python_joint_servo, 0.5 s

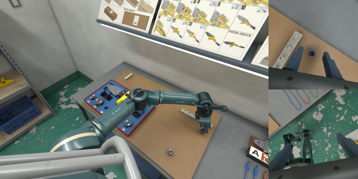R joints -16 135 41 96 -44 100 -147, 382 -292 1158, 0 0 -100, 0 -100 0, 110. L joints 89 22 -92 55 -84 69 -16, 654 126 875, 23 -25 -94, -74 -67 0, 47. Torso joints 310. Base. Camera 152 -43 1561, 30 64 -71, 89 -46 -4
right.servo_j([-0.273, 2.362, 0.708, 1.670, -0.775, 1.739, -2.574])
right.gripper.move(0.110)
left.servo_j([1.558, 0.383, -1.599, 0.959, -1.464, 1.202, -0.280])
left.gripper.move(0.047)
torso.move(0.310)
base.move(0.000, 0.000, 0.000)

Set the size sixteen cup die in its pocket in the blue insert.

left.servo_j([1.542, 0.382, -1.603, 0.956, -1.472, 1.181, -0.283])
left.gripper.move(0.048)
